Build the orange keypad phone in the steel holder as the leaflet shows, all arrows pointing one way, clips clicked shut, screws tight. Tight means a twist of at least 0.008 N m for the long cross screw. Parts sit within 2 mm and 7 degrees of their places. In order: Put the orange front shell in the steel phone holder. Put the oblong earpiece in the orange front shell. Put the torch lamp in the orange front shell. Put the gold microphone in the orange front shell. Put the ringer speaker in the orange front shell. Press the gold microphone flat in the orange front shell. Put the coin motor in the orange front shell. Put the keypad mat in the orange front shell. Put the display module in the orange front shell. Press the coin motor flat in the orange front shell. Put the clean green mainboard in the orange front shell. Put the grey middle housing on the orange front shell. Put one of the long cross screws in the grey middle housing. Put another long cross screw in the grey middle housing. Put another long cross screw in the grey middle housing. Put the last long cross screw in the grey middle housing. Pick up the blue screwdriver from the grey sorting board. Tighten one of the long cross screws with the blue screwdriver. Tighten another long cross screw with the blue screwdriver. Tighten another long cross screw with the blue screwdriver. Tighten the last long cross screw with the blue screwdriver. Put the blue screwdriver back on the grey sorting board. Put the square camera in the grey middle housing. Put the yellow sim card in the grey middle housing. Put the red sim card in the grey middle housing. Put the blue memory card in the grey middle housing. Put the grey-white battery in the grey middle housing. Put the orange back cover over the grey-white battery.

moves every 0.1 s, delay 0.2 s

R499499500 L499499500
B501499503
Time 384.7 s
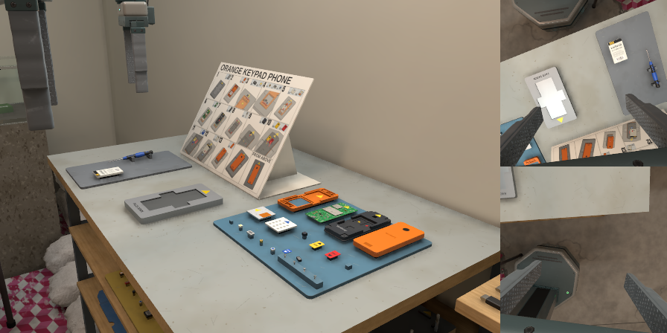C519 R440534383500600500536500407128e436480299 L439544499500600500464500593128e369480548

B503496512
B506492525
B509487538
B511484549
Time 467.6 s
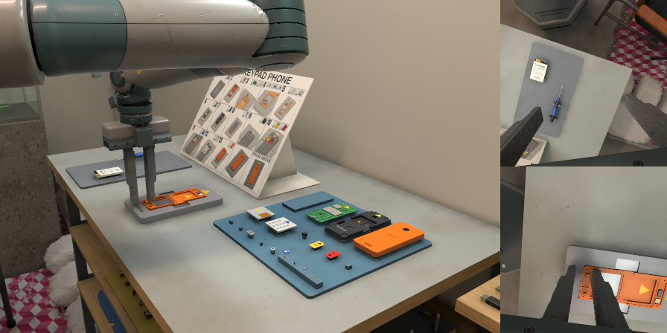C519 R444600470500600500583500555025e509511420 L387544547500600500413500549128e303480541

hold
R497499498
hold
R498499498
hold
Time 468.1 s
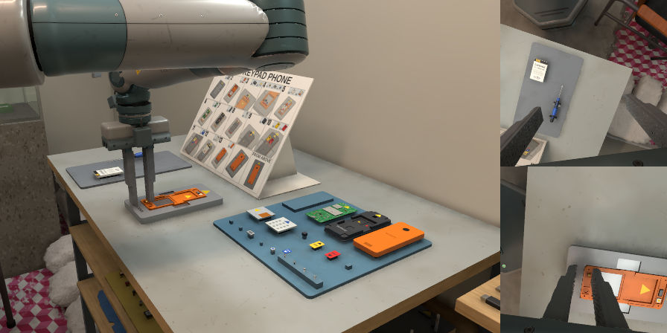C519 R444600470500600500583500555025e509511420 L387544547500600500413500549128e303480541

R498499498
hold
hold
R498499499
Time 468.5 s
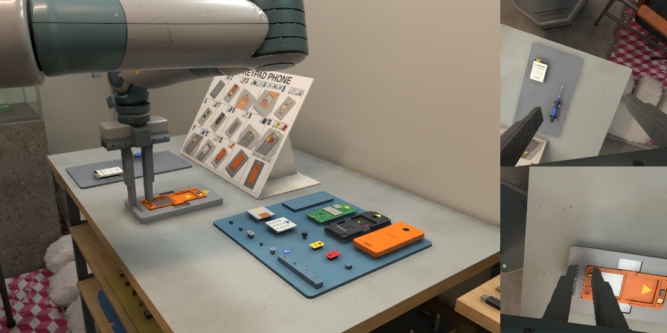C519 R443600469500600500583500555025e509511420 L387544547500600500413500549128e303480541

hold
R498499498
hold
hold
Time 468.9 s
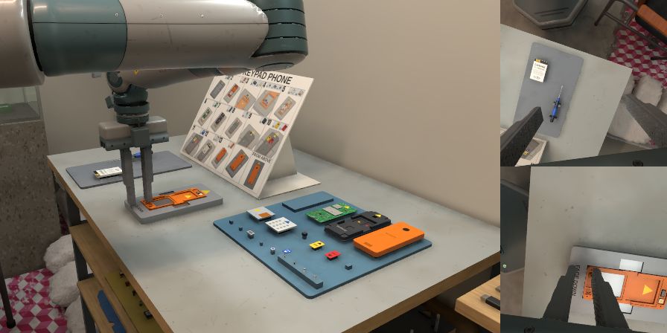C519 R443600469500600500583500555025e509511420 L387544547500600500413500549128e303480541

R499499499
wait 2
R500498500
R502497501
R503496501
R503495502
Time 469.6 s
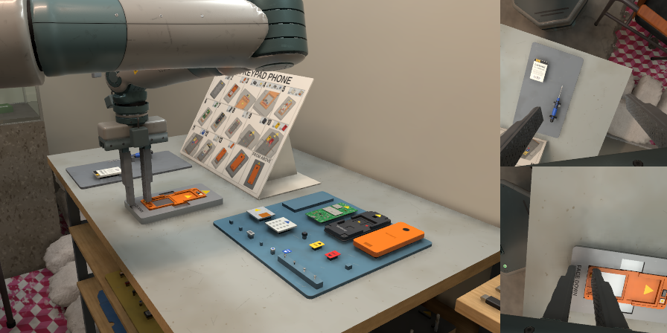C519 R443600469500600500583500555025e509510420 L387544547500600500413500549128e303480541

R503493503
R503491504e500493500
R502491505e500491501
R501491506
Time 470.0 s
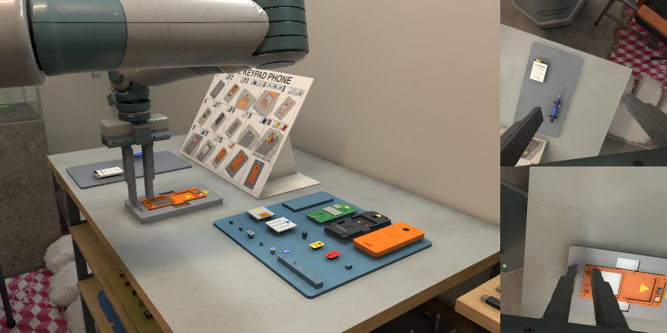C519 R444599470500600500583500555025e509510420 L387544547500600500413500549128e303480541

R499493505
R499494503
hold
R499498500
